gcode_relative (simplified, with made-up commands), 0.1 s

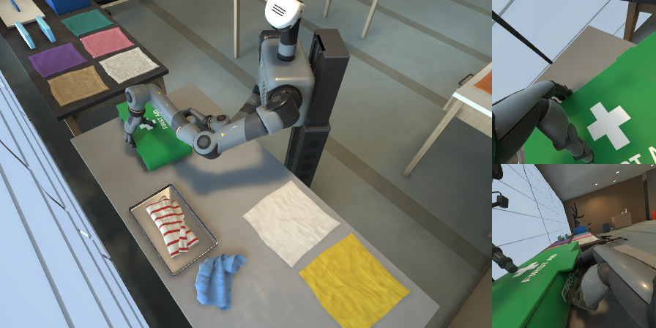R 496 -50 51, 86 10 -51, 25 -93 26, 31, tips 10 27 121, 26 75 124, 6 75 125, -15 76 121. L 649 39 86, -34 -18 -92, -82 -42 38, 96, tips 17 13 122, 29 -107 123, 6 -107 124, -18 -107 121. Base. Camera 293 1003 1106, -7 -60 -80, -100 7 3

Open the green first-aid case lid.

T1 G91 G1 X0.0 Y0.0 Z0.0 A0.0 B0.0 C0.0 S38.3
T2 G91 G1 X-0.2 Y-0.1 Z-0.7 A0.0 B0.0 C0.0 S88.6
